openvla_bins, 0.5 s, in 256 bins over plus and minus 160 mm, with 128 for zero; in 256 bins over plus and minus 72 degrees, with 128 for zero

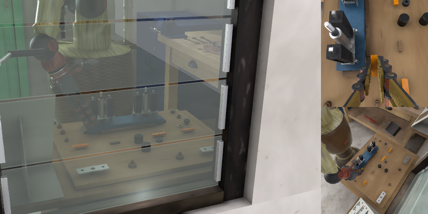R -230 43 1386, 40 79 47, 39 32 -86, 12. Base. Camera 596, 2 -94 -34

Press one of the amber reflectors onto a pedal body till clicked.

109 119 136 142 140 98 0 128 128 128
